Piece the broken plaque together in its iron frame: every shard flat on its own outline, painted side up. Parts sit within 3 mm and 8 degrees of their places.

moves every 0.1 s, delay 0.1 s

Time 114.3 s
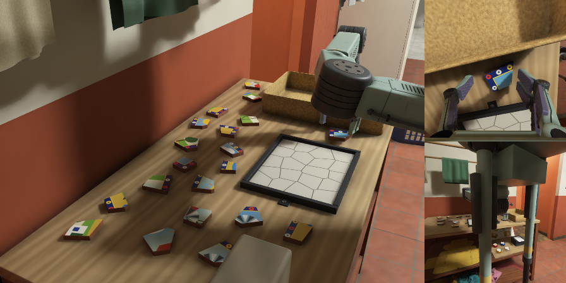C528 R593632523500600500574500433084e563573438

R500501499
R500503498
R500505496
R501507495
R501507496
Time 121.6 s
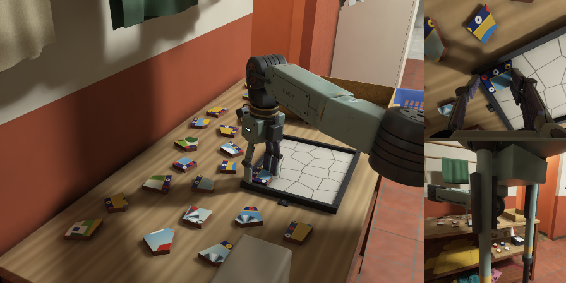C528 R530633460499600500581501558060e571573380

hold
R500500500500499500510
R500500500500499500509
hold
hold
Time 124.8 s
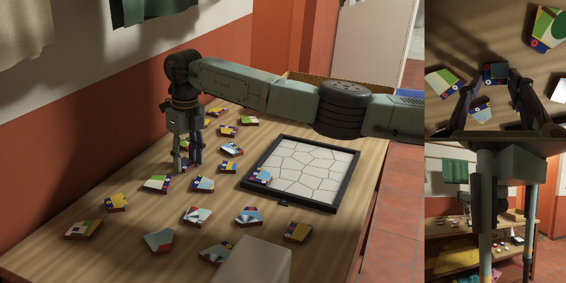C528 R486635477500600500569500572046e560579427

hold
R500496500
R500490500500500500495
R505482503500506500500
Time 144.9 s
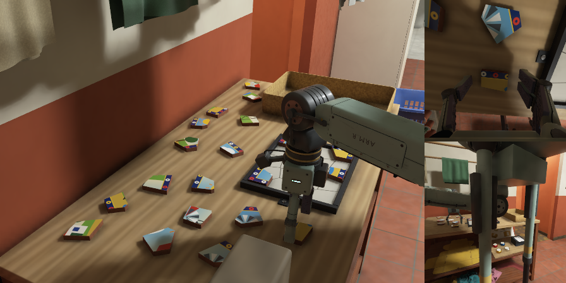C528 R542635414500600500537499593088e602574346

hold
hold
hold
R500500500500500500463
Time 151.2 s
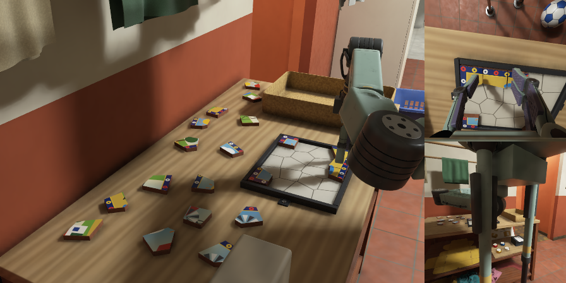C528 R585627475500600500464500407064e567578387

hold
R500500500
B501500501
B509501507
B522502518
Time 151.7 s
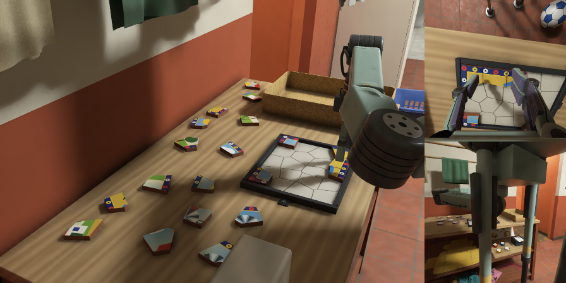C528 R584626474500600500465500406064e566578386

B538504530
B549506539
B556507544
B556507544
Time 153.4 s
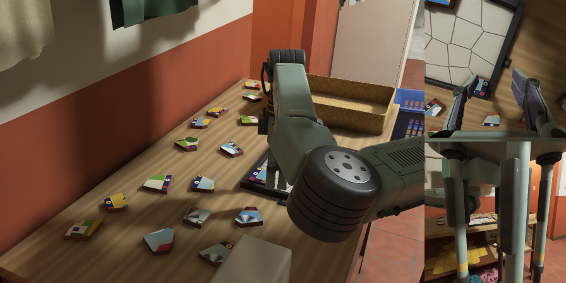C528 R536626447500600500488500401072e539578356

R456500472500468500500
R446500466500461500500
R441500462500458500500
R441500462500457500500
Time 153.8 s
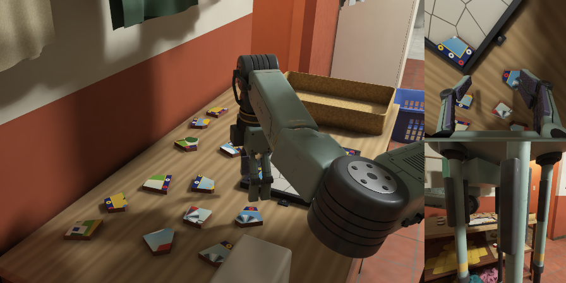C528 R516626434501600500537500407090e546577348

R442501463499457501500
R440502462499457501500
R441505462500457501500
R443510463500459501500
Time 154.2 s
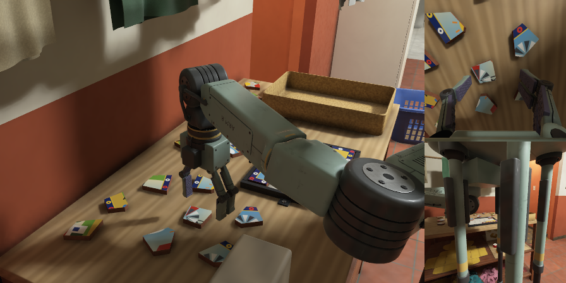C528 R492627418501600500584499446090e547576347

R455515472499468501500
R468518481499477501500
R483516491499488501500
R494511497500495501500
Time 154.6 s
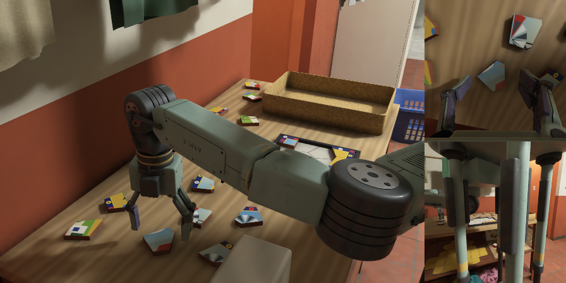C528 R475633406501600500599499487090e544578350

R499506500
hold
hold
hold
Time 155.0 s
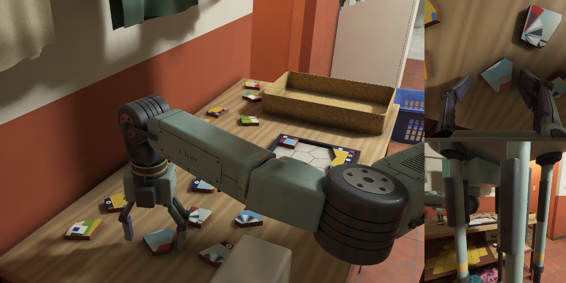C528 R474635406500600500599500489090e544579350

hold
hold
R500500501
hold
R501500501
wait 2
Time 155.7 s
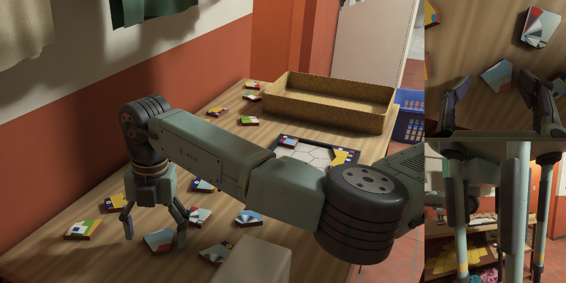C528 R474635406500600500599500489090e544579350

R500500502500501500465
R501500503
R501501503
hold
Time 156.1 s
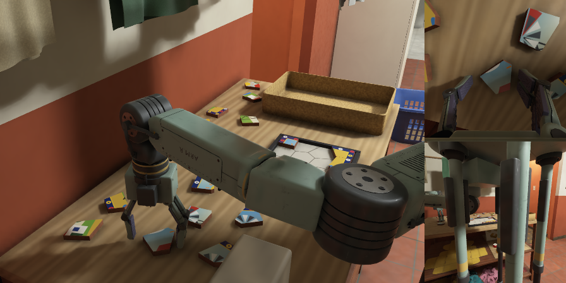C528 R474635407500600500599500488079e544579350

R500500500
hold
hold
hold
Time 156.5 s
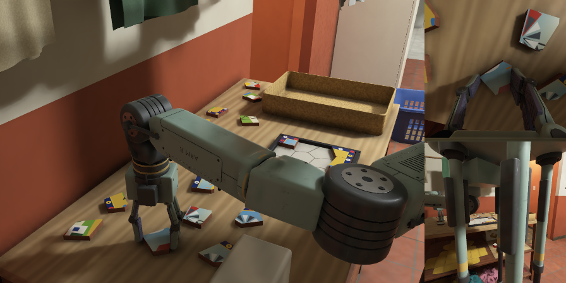C528 R474635407500600500599500488059e544579350

R500500500
R500499500500500500494
R500494500
R501487501
R508481507500498500500
R516478515500495500500
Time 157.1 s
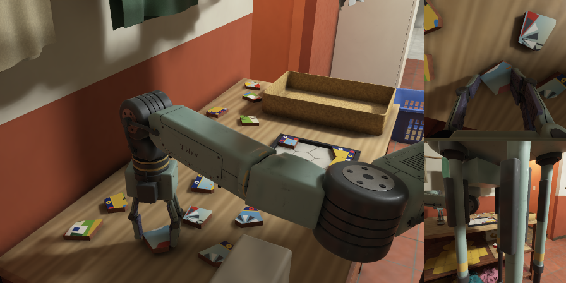C528 R475632408500600500599500488059e544576350

R528482526500492500500
R539489535500489500500
R544496540500488499500e499494503
R546498542500487499500e496496506
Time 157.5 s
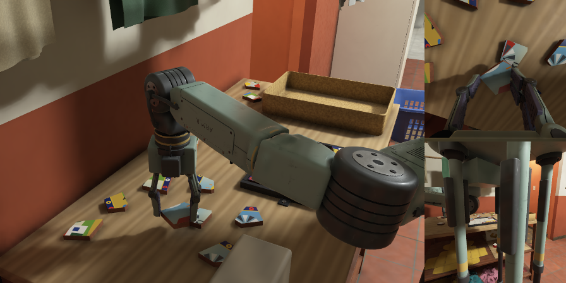C528 R488626420499600500600501501059e545572350

R546500543500487499500
R546500542500487499500
R546500542501487499500
R546500543501487499500
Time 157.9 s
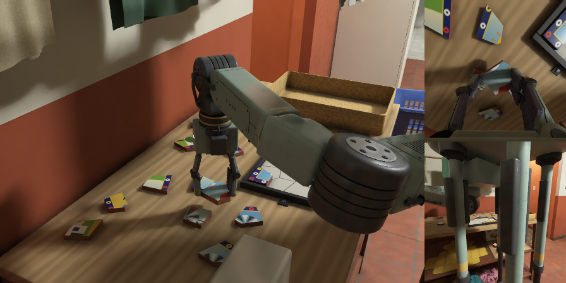C528 R508626438499600499598501520059e542569356

R546500543501488499500
R546500543500488499500
R546500542500487500500
R546500542501487500500
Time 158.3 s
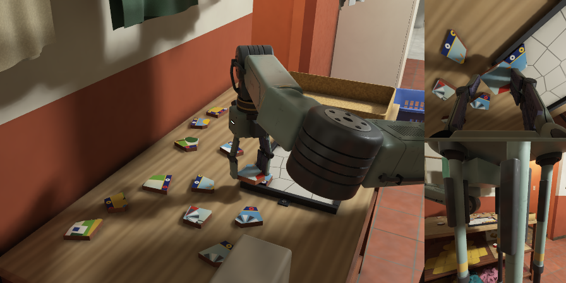C528 R527626456500600499592501538059e536563368

R546501542501487499500
R544502540501488499500
R538505534500490499500e487498541
R527506525500492500500e486514531
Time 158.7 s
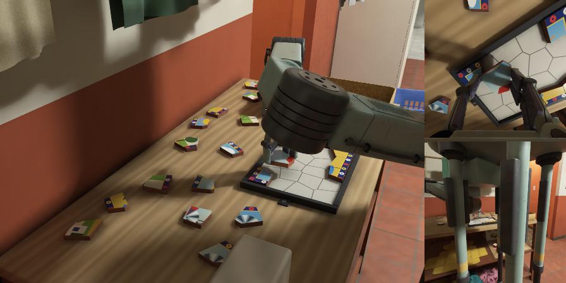C528 R546626473500600499584501554059e530558387

R514506514e490517518
R505505506501498499500e496509506
Re499503499
R500501500500500500500
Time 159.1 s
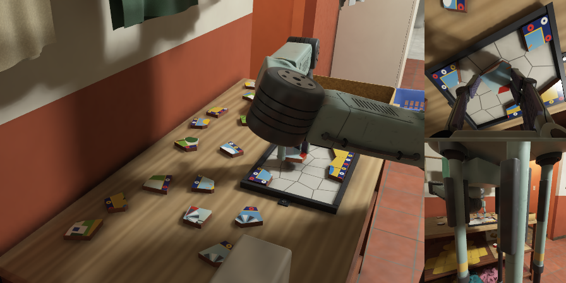C528 R552629478500600500580500559059e527563391

hold
hold
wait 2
R499501499
R499504499
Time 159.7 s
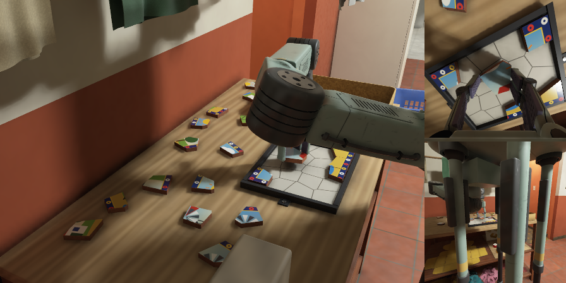C528 R552629478500600500581500559059e528563391

R500506500
R501506500
R500505500
R500505500
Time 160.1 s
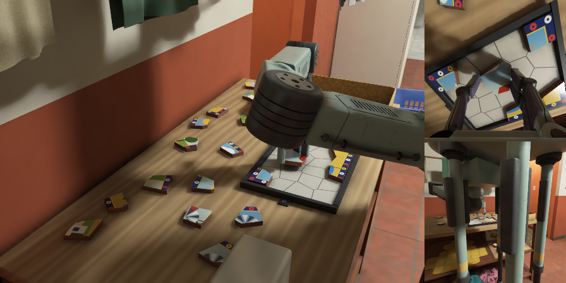C528 R552631478500600500581500559059e527564391

R500505500
R500504500
R500503500
hold
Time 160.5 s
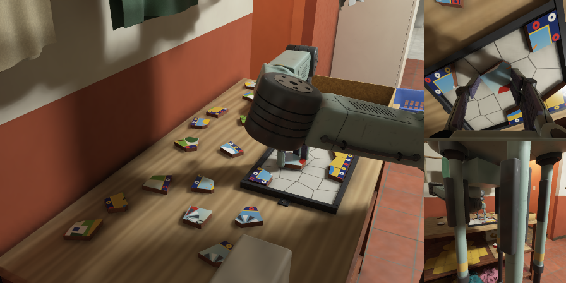C528 R552633478500600500581500559059e527565392

hold
hold
R500500500500500500510
R500500500500499500508
hold
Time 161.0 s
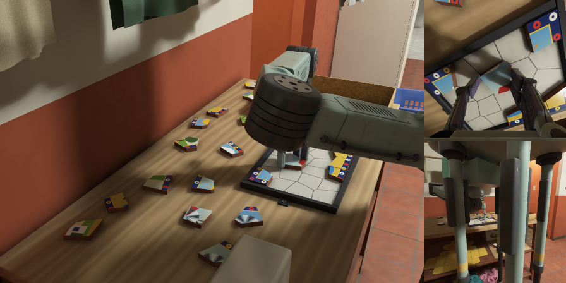C528 R552634478500600500581500559062e527565392

R500499500500500500500
hold
hold
hold
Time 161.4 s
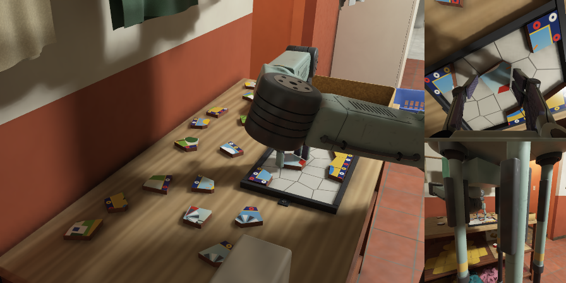C528 R552633478500600500580500560067e527564392

R499497500500499500524
R495492502500497500500
R483488507500489500500
R469488513500479500500
R455492520500469500500
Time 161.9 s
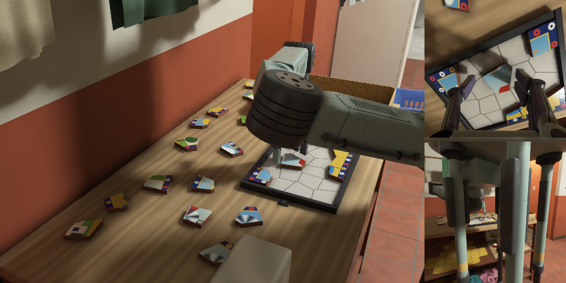C528 R547630480500600500573500568085e527562393

R444496524500461500500
R440499526500458500500
R440500526500459501500
R439500527500458501500
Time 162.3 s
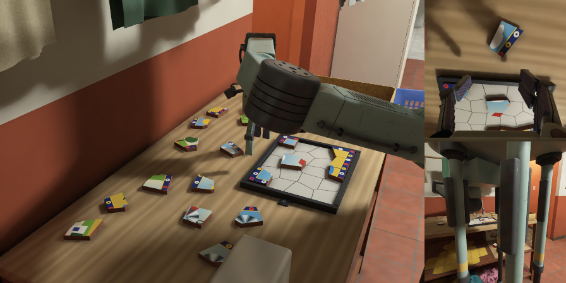C528 R523628490501600500525500597091e527561402

R439501526500458501500
R440505526500458501500
R444510525501461501500
R454514520501468502500
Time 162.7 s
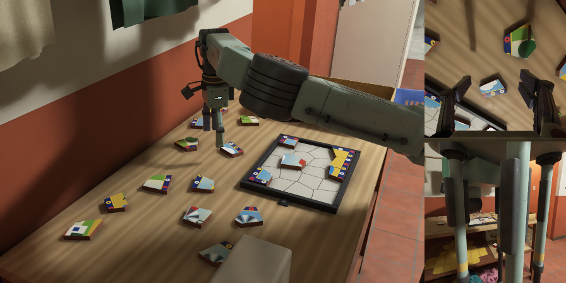C528 R498629501502600499466501594091e526564418

R466516515500477502500
R483514508500488501500
R494510503
R499506501
